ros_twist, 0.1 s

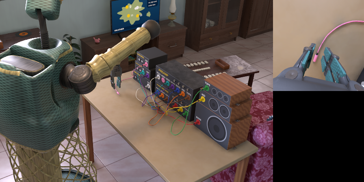R 659 -41 56, -1 -1 -100, 83 -56 0, 30. Base. Camera -1189 -1286 1350, 74 43 -52, 51 -86 1

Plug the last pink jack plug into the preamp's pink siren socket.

twist: {linear: {x: 0.006, y: 0.000, z: -0.027}, angular: {x: 0.01, y: -0.02, z: -0.12}}
gripper: {position: 0.030}
cmd_vel: {linear: {x: 0.000, y: 0.000}, angular: {z: 0.00}}
